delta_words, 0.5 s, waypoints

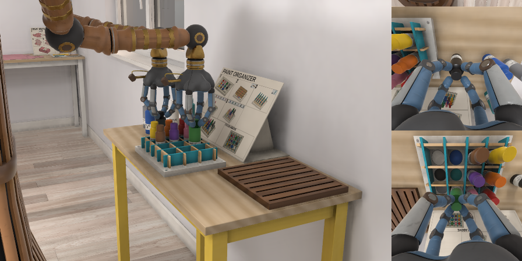R -3 396 1510, -1 100 -1, 34 1 94, 20, tips 0 -20 178, 19 0 179, 0 20 179, -20 0 178. L -137 416 1709, -1 100 0, -94 -1 33, 37, tips 0 28 178, 28 0 179, 0 -28 179, -28 0 179. Base. Camera 1351, 0 27 96, 100 0 0

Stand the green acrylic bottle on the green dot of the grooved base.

R down 3 tipaway 0 close 14t500501500i499500500m500499500r501500500 L right 0 close 8t500496500i495500500m500504500r505500500 B500500500
